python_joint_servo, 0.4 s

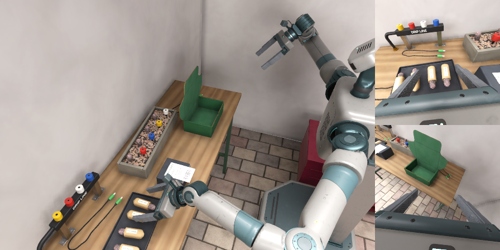R joints 99 68 -49 140 -83 95 50, 467 -288 1106, 63 21 -74, 36 -93 5, 128. L joints 72 75 -73 95 -123 42 36, 746 576 875, 80 5 -60, 7 -100 0, 116. Torso joints 561. Base. Camera 383 1037 1769, 27 -70 -66, -94 -35 -1
right.servo_j([1.735, 1.195, -0.849, 2.438, -1.456, 1.655, 0.879])
right.gripper.move(0.128)
left.servo_j([1.249, 1.303, -1.280, 1.654, -2.142, 0.731, 0.630])
left.gripper.move(0.116)
torso.move(0.561)
base.move(0.000, 0.000, 0.000)

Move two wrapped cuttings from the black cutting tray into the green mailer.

left.servo_j([1.194, 1.234, -1.290, 1.547, -2.170, 0.652, 0.619])
left.gripper.move(0.110)
